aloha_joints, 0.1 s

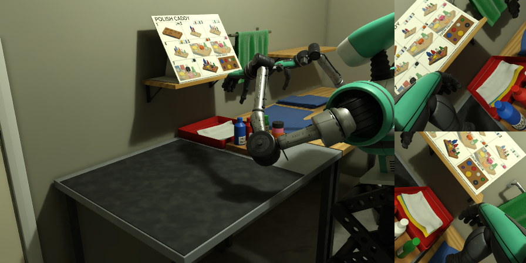R joints 74 38 -30 117 44 -90 23, 586 -146 1059, 37 -1 -93, 87 35 35, 75, tips 15 2 125, 21 92 126, 4 92 126, -13 92 122, -28 93 108. L joints 70 35 -25 117 41 -91 21, 584 148 1058, 38 -1 -93, -87 34 -36, 75, tips 15 -2 125, 21 -92 126, 4 -92 126, -13 -93 122, -27 -94 107. Torso joints 162. Base. Camera -303 1296 1365, 66 -68 -30, -72 -69 -3
[1.225, 0.611, -0.441, 2.051, 0.719, -1.595, 0.359, 0.78, 0.015, -0.002, 0.125, 0.021, -0.092, 0.126, 0.004, -0.092, 0.126, -0.013, -0.093, 0.122, -0.027, -0.094, 0.107, 1.289, 0.665, -0.520, 2.036, 0.766, -1.564, 0.399, 0.78, 0.015, 0.002, 0.125, 0.021, 0.092, 0.126, 0.004, 0.092, 0.126, -0.013, 0.092, 0.122, -0.028, 0.093, 0.108, 0.162, 0.000, 0.000, 0.000]

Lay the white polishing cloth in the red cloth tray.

[1.195, 0.657, -0.385, 2.133, 0.755, -1.620, 0.369, 0.87, 0.015, 0.004, 0.125, 0.021, -0.097, 0.126, 0.004, -0.097, 0.126, -0.013, -0.098, 0.122, -0.028, -0.097, 0.107, 1.268, 0.732, -0.476, 2.123, 0.811, -1.578, 0.422, 0.86, 0.015, -0.003, 0.125, 0.021, 0.097, 0.126, 0.004, 0.097, 0.126, -0.013, 0.097, 0.122, -0.028, 0.097, 0.106, 0.161, 0.000, 0.000, 0.000]
